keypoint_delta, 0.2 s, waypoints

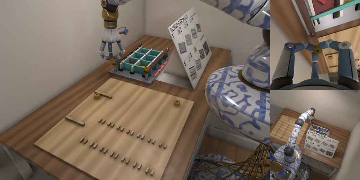R -120 421 847, -5 100 -6, 23 -5 -97, 17, tips 0 -9 131, 17 9 132, -18 10 132. Base. Camera 522, -1 59 81, 100 2 0

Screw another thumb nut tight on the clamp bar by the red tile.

R508507524501500484496501513t500503498i491498496m511497494 B500500500
